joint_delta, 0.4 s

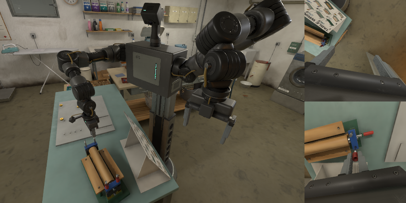R joints 92 11 -112 96 -68 0 9, 498 -90 1030, 0 0 -100, -24 -97 0, 16. L joints -17 136 18 105 -71 40 126, 427 486 1356, 0 0 -100, 0 100 0, 110. Torso joints 917. Base. Camera 814 564 1668, -69 -51 -52, -61 79 5

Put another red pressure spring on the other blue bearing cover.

R488498495493507490495491 B500500500
